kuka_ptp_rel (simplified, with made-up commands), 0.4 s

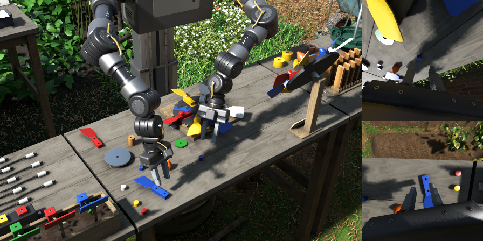R joints 84 30 -124 60 -40 9 -72, 670 -346 66, 23 9 -97, 37 -93 0, 33. L joints 78 -3 -111 73 -40 -16 -71, 568 -101 80, 28 -37 -89, 79 61 0, 33. Torso joints 883. Base. Camera 1664 -814 1119, -71 38 -59, 48 88 0

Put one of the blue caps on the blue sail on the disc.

R: PTP_REL {A1 -1.99, A2 -1.28, A3 -0.78, A4 -5.45, A5 1.74, A6 2.90, A7 -2.50}
L: PTP_REL {A1 -3.21, A2 -6.03, A3 -1.21, A4 -12.38, A5 3.69, A6 4.32, A7 -4.86}
